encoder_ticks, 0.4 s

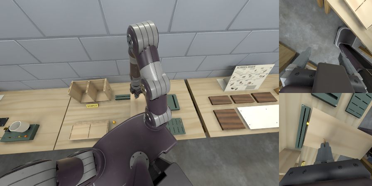R joints 9 26 6 138 10 16 -110, 296 -216 1077, -11 7 -99, -99 -3 11, 2. L joints 81 8 37 117 0 18 -81, 104 463 1079, 0 0 -100, 1 -100 0, 94. Torso joints 879. Base. Head -34 60. Camera -4 -37 1738, 41 -28 -87, -57 -82 0
2154,2349,2119,3618,2158,2234,795,2,2969,2135,2468,3377,2051,2257,1127,94,879,0,0,2048,1656,2732

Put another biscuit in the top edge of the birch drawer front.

2006,2452,2058,3433,2034,2270,1545,1,2969,2136,2468,3377,2052,2258,1127,94,879,0,0,2048,1656,2732
